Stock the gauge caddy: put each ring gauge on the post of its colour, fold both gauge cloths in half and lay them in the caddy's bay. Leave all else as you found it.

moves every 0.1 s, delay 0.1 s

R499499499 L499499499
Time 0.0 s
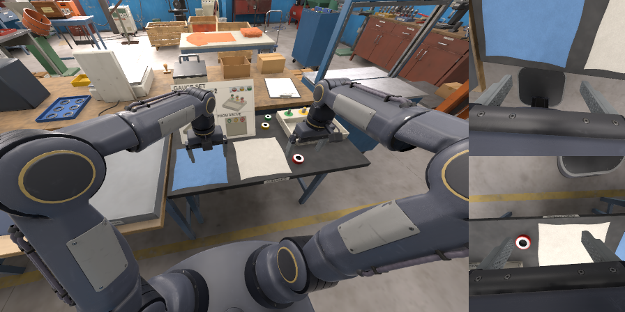C549 R561607344500600500403500477110e569533267 L475613343500600500597500523110e440537275

B501498500
B504492499
B509483498
B513473497
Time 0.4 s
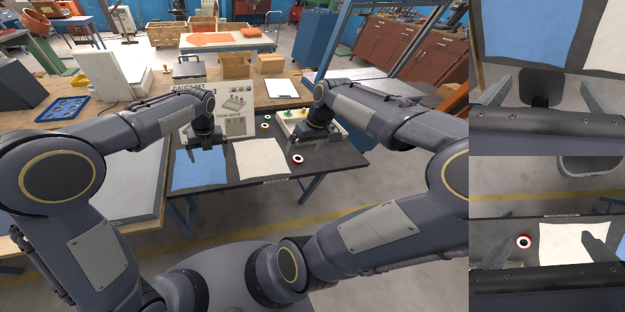C549 R561606344500600500403500477110e569533267 L475613344500600500597500523110e440537275

L502500500 B517465497
B520459496
B524452495
B526447495
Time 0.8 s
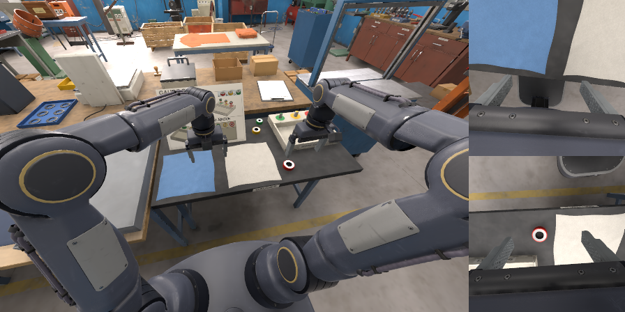C549 R561607344500600500403500477110e567533266 L475613344500600500597500523110e438537274

B529443495
B530439494
B531438493
R500499498 B531436493
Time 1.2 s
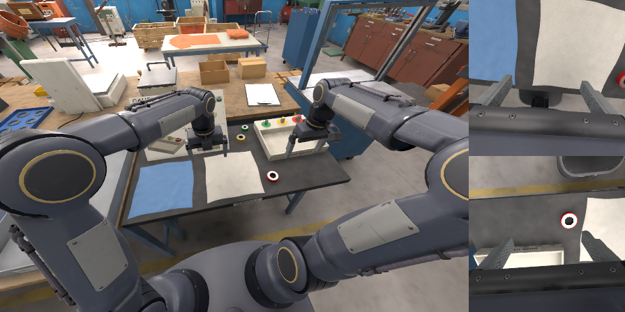C549 R561607344500600500403500477110e567533265 L475613343500600500597500523110e437537273

B531437494
B530438494
B529443494
B526447495
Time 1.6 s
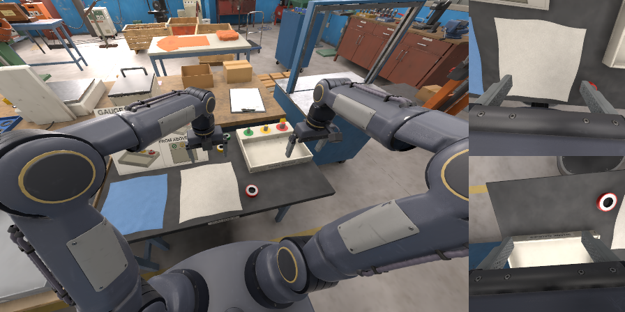C549 R561607344500600500403500477110e566533265 L474613343500600500597500523110e437537273

B523452496
B521457496
B518465496
B514473497
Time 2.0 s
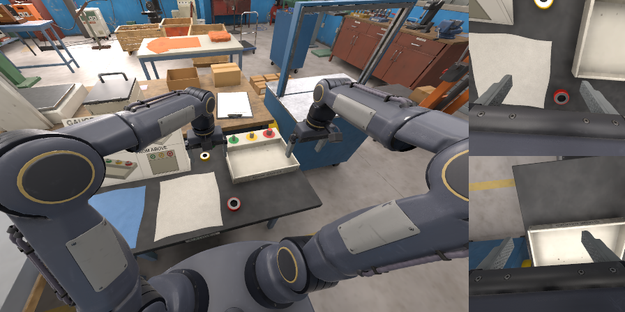C549 R561607344500600500403500477110e567533266 L474613343500600500597500523110e438537273

B509482498
B505490499
hold
hold
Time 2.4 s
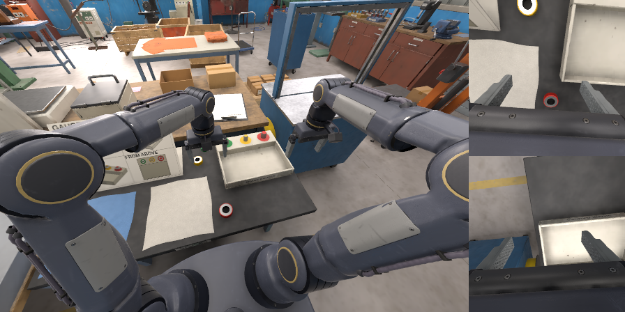C549 R561607344500600500403500477110e569533267 L474613343500600500597500523110e439537275

hold
hold
hold
hold
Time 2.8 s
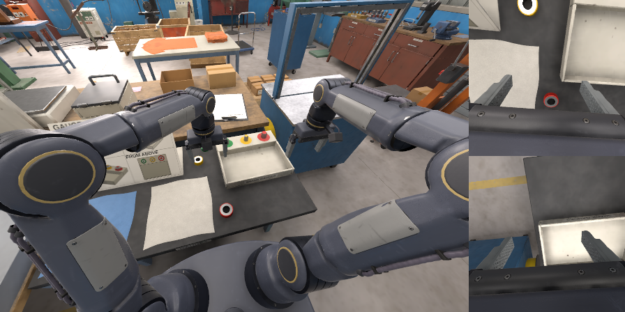C549 R561607344500600500403500477110e569533267 L474613343500600500597500523110e440537275

hold
R486503492500500500470 L489500492500504500500
R473508485 L478501484500508500500
R461510479 L469502478500511500500
R455512476 L464502475500513500500
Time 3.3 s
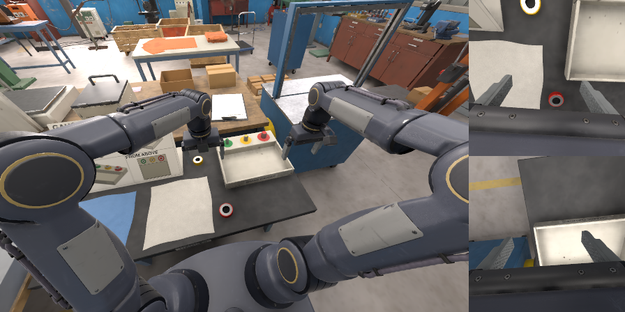C549 R556609341500600499403500477110e569533266 L470613340500600500599500517110e437536272

R453514475 L463502474500514500500
R452514475 L462503473500514500500
R453514475 L463503473500514500500
R453514475 L462503473500514500500
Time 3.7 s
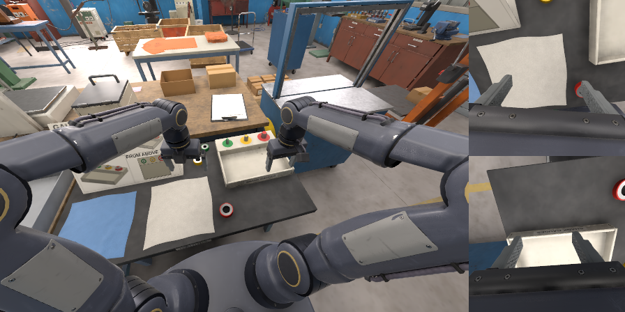C549 R537614332500600500403500477080e570533265 L455615330500600500600500497110e427533261

R454514475 L463502474500514500500
R453514475 L463503474500514500500
R452514475 L463503473500514500500
R453514476 L463503473500514501500
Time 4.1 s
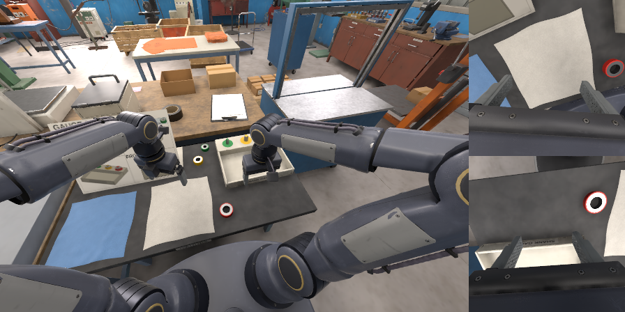C549 R517621321500600500403500477080e568533270 L439616319500600500597500476110e419532248

R454518475 L461502472500515501500
R458522477 L462502472500515500500
R466531481 L462503472499515500500
R475537487 L464503474499514501500
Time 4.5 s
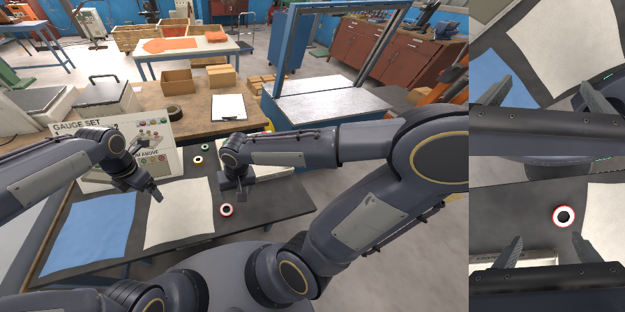C549 R497629312500600500403500477080e559533282 L423617308500600501590500456110e415533234

R486535492 L472502480500511501500
R495527496 L482501486500507500500
R500514499 L491500492
hold
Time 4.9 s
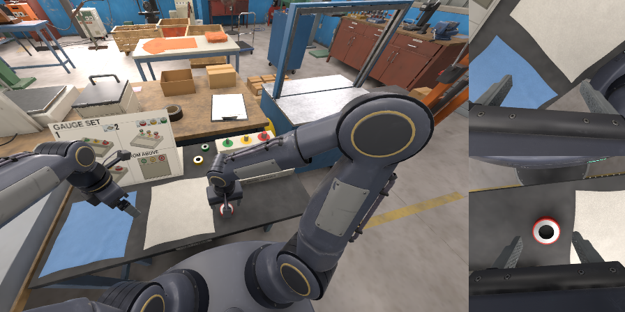C549 R490643308500600500403500478080e549534292 L411619300500600500582500442110e416533226

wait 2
L501499500
hold
L502498499
R501499499
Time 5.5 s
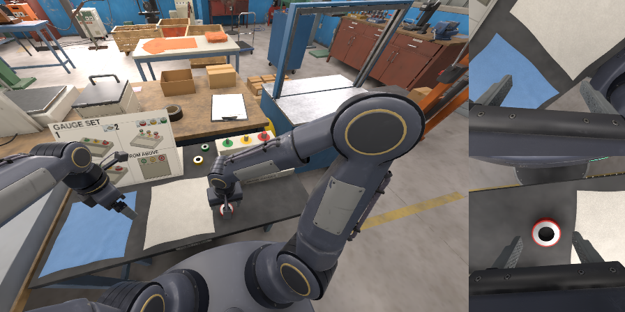C549 R490644308500600500403500477080e548535293 L410619299500600500581500442110e415533226

L501499499
hold
hold
R501509499
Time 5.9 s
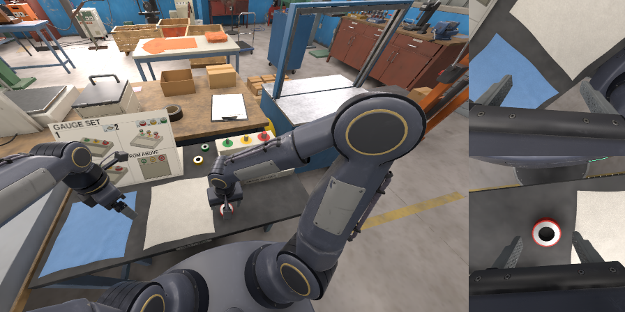C549 R490644308500600500403500477080e548535293 L410618299500600500581500442110e415533226

R501519499
R501521500
R500515500 L501499500500501500500
R500509499501500500500 L501499499
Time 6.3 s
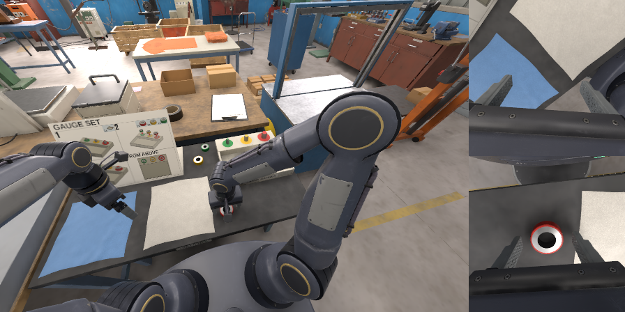C549 R490651308500600500403500477080e545536296 L410618299500600500581500442110e415533226

hold
hold
hold
R501499500500500500460
R501499500500500500460
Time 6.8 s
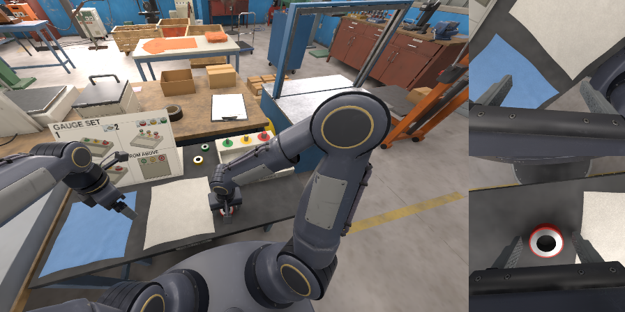C549 R490652308500600500403500477080e543536297 L410618299500600500581500441110e415533226

R501499499500500500460
R501500499500500500460
R501500499500500500460
R500500499500500500490
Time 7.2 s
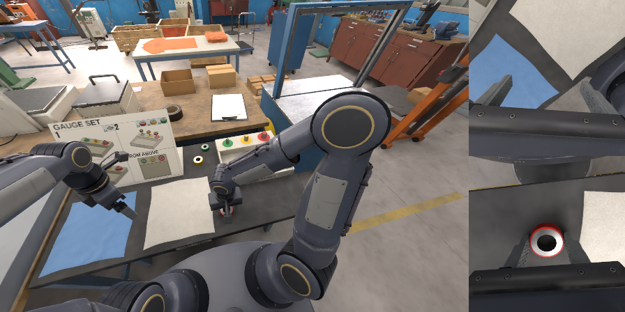C549 R490652308500600500403500477053e543536297 L410618299500600500581500441110e415533226

R500497499500500500490
R500485499500500500490
R501469500
R502455502
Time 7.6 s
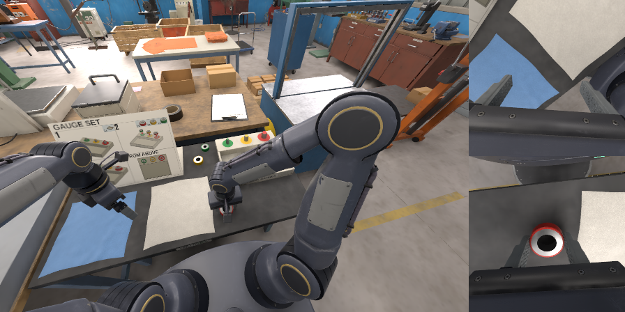C549 R490648308500600500403500477053e544536296 L410618299500600500581500441110e416533226

R505449507
R511456521
R517469534
R522483544
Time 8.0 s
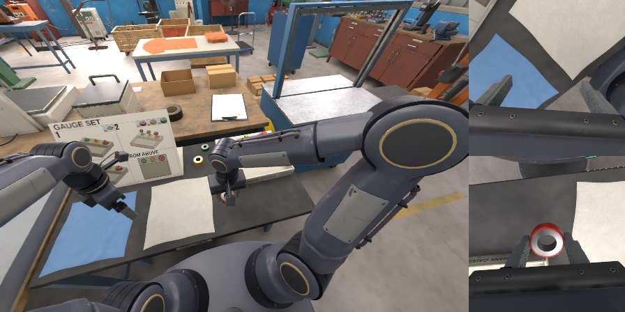C549 R493630314500600500403500477053e555533287 L410618299500600500581500441110e415533226

R524493547
R525498549
R525499549
R525499550
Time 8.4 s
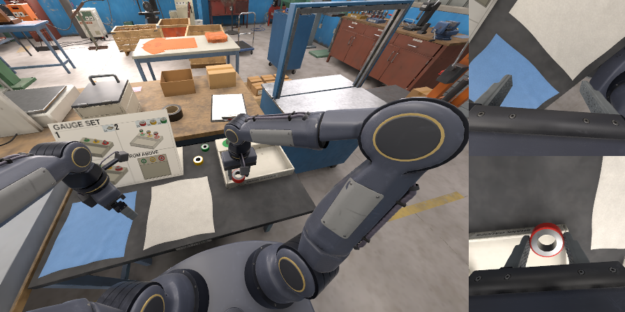C549 R504627335500600500403500477053e558534288 L410618299500600500581500441110e415533226

R524499549
R524498549
R525498549
R524499548
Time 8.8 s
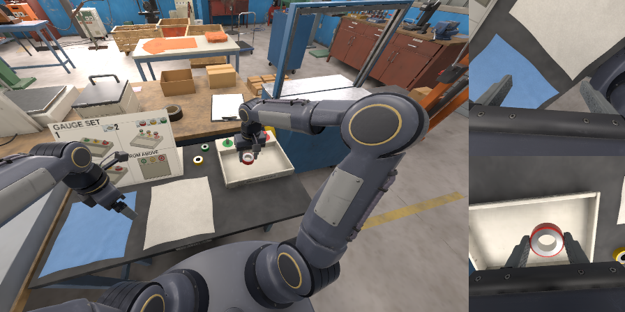C549 R514627356500600500403500477053e557538297 L410618299500600500581500441110e415533226

R524499548
R524498549
R525498549
R525498549
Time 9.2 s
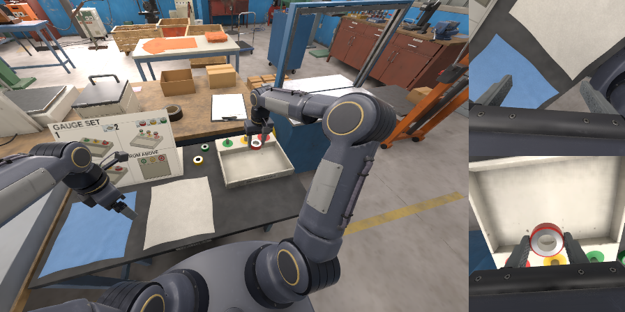C549 R524626377500600500403500477053e556544307 L410618299500600500581500441110e415533225

R524498549
R523500548
R521502544
R516507532
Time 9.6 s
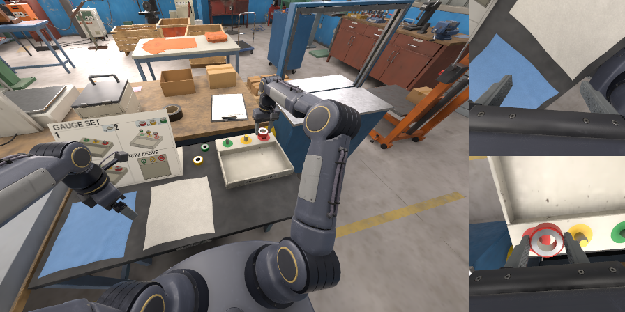C549 R535627397500600499403500477053e555555321 L410618299500600500581500441110e415533225

R510510520
R505507508
hold
hold
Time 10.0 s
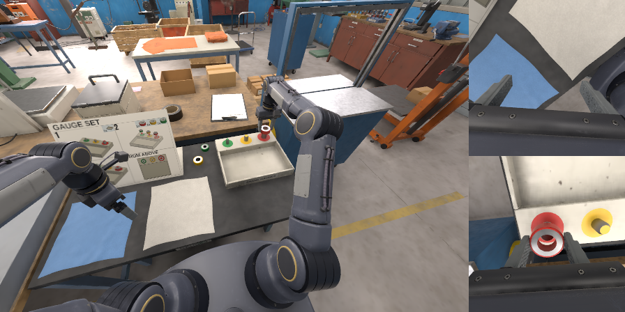C549 R539631405500600500403500477053e553564328 L410618299500600500581500441110e415533225

hold
hold
R500499499
R500502499
R499509499
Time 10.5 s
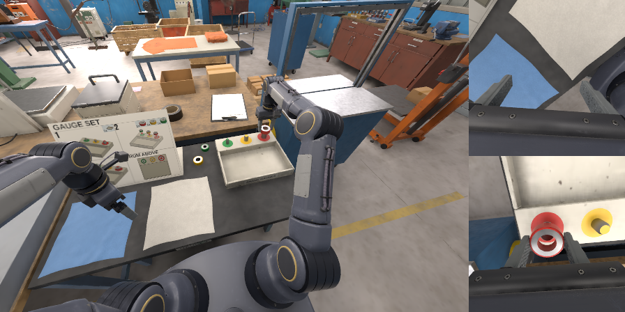C549 R539631405500600500403500477053e553564328 L410618299500600500581500441110e415533225

R499514499
R500517499
R500516499
R500514499
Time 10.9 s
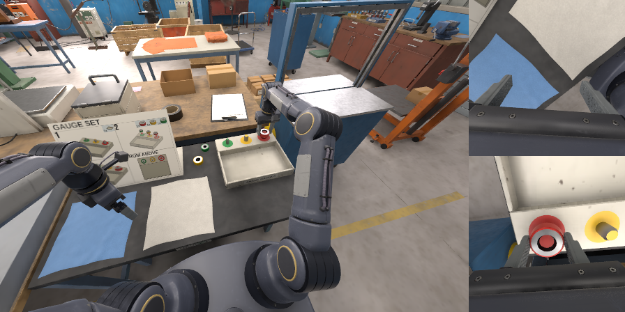C549 R538637405500600500403500477053e553565329 L410618299500600500581500441110e415533225

R500510499
hold
hold
R500501499500500500515
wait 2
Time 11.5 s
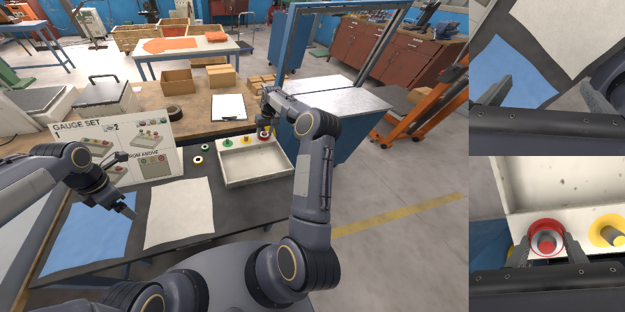C549 R538641405500600500403500477053e554566330 L410618299500600500581500441110e415533225

hold
hold
hold
R500496499
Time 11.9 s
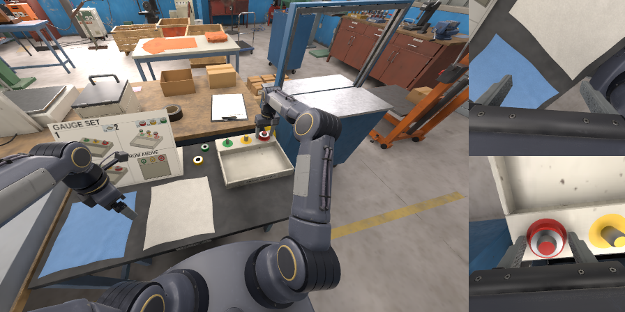C549 R538641405500600500403500477068e554566330 L410618299500600500581500441110e415533225

R499485499
R497472499500499500500
R485466497500496500500
R471468495500492500500
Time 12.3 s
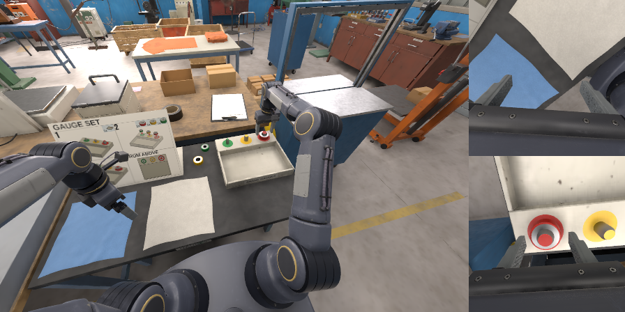C549 R537634405500600500403500476068e553565329 L410618299500600500581500441110e415533225

R459481493500488500500
R453494492500486500500
R449501491500485500500
R449501491500485500500
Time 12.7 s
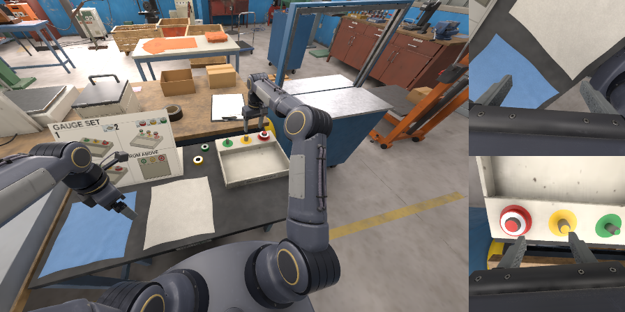C549 R519627402500600500409500459068e546563328 L410618299500600500581500441110e415533225

R449501491500485500500
R449501491500486500500
R448502491500485500500
R449502492500485501500
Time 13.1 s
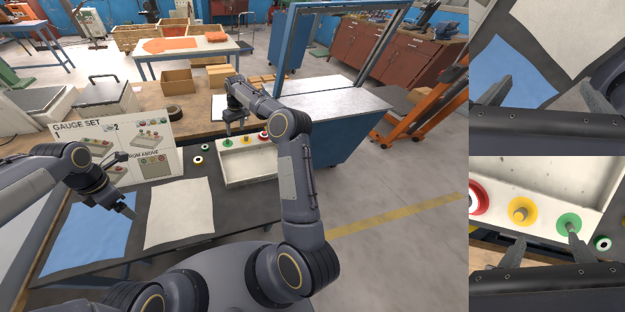C549 R497628399501600500420500440068e535565329 L410618299500600500581500441110e415533225

R449501491500486501500
R449502491500486500500
R451505492500486500500
R453511492500486501500
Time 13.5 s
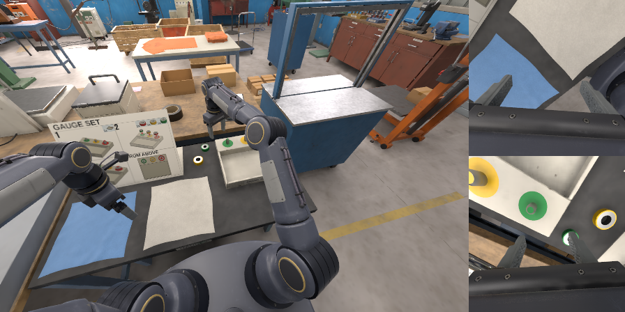C549 R475629396500600500434500425068e520571331 L410618299500600500581500441110e416533225

R461522493501488501500
R472532494501491500500
R486531497500496500500
R495524499
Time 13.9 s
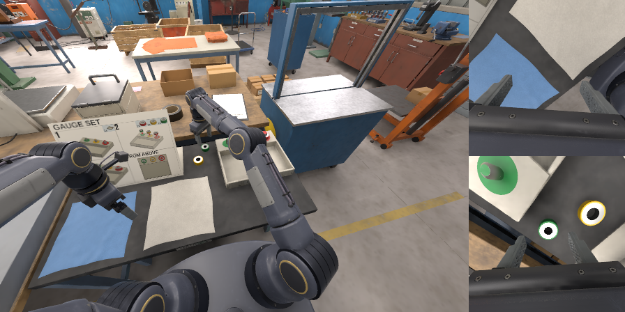C549 R460640394500600500447500415068e508581331 L410618299500600500581500441110e416533225

R500512500
R501504499
hold
hold
hold
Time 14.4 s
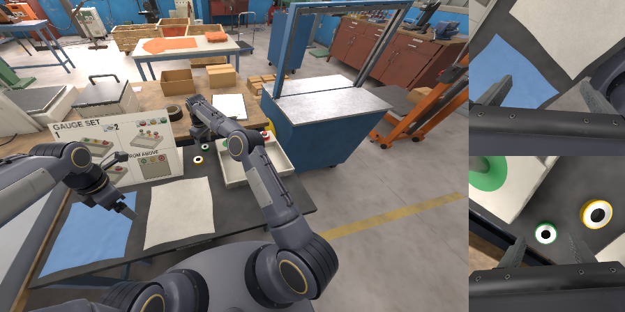C549 R459645394500600500447500415068e507584332 L410618299500600500581500441110e416533225

hold
R502499499
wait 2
R501499499
hold
R501500499
R501508499
R501517500
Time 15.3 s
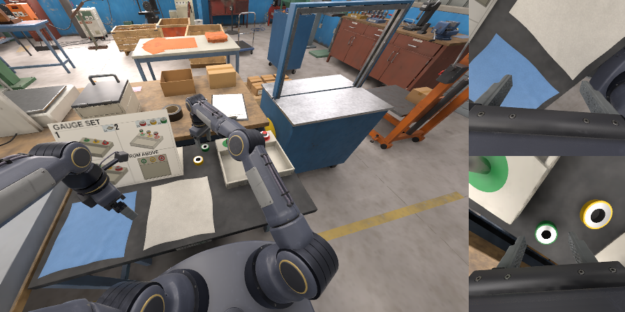C549 R460645394500600500447500415068e508583332 L410618299500600500581500441110e416533225

R501519500500499500500
R501515500
R501508499
hold
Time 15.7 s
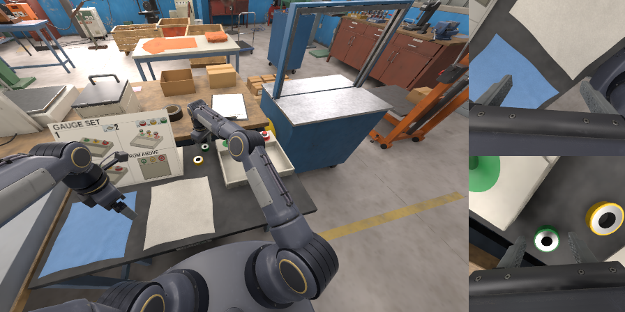C549 R460651394500600500448500415068e508585332 L410618299500600500581500441110e416533225

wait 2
R501499499500500500460
R501499499500500500460
R501499499500500500460
hold
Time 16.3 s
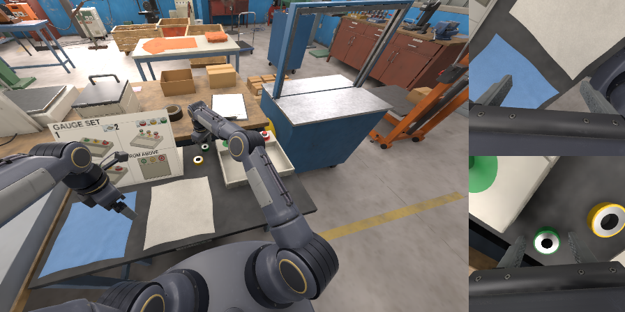C549 R460652394500600500448500415068e508585333 L410618299500600500581500441110e416533225

R501499499500500500460
R501500499500500500460
R501500499500500500490
R501500499500500500490
R501492499500500500490
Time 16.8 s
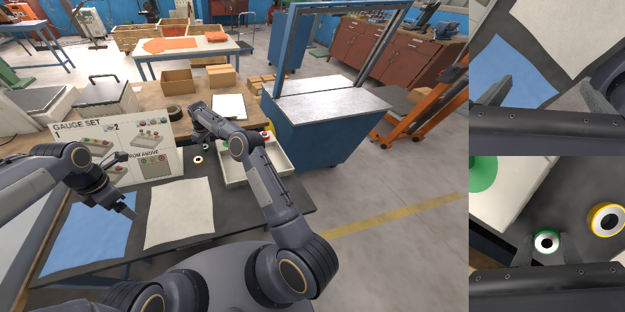C549 R460652394500600500448500415041e508586333 L410618299500600500581500441110e416533225

R501480499
R501465499
R503455499
R511452499
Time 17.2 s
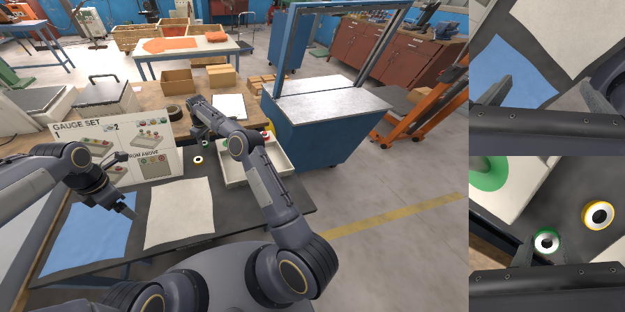C549 R460643394500600500448500415041e507584332 L410618299500600500581500441110e416533225

R523459499
R536471498
R545482498e544467498
R549492498
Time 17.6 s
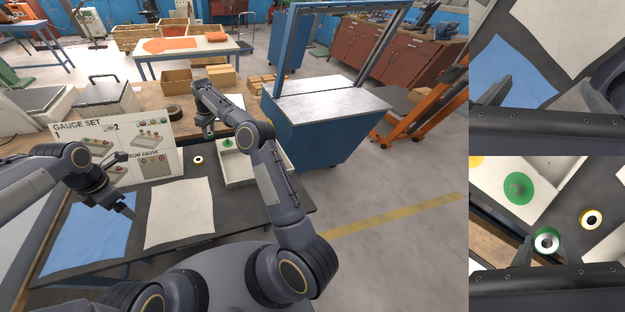C549 R471628394500600500447500415041e514574330 L410618299500600500581499441110e416533225

R548499498
R538504498
R526509498
R513510498
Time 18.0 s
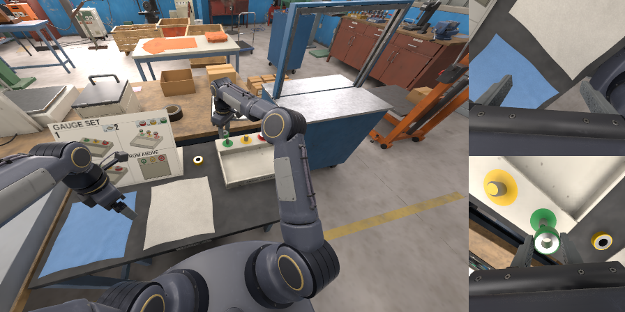C549 R488628393500600500448500415041e531564328 L410618299500600500581500441110e415533225

R505505499
R502500499501500500500
hold
hold
